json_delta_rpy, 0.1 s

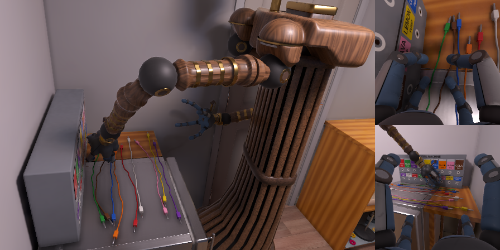R 318 -180 155, 88 45 17, 44 -59 -68, 195, tips 0 -110 179, 109 0 179, 0 109 179, -109 0 179. L 756 46 62, 31 -59 -75, -60 -73 32, 62, tips 0 41 179, 41 0 179, 0 -40 178, -41 0 179. Base. Camera 485 1170 810, -11 -88 -45, -99 7 10

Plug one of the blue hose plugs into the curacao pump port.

{"right": {"position": {"x": -0.1, "y": -0.4, "z": 0.0}}, "left": {"position": {"x": -2.3, "y": -19.3, "z": 5.8}, "rotation": {"roll": -1.0, "pitch": 1.1, "yaw": 0.4}}}
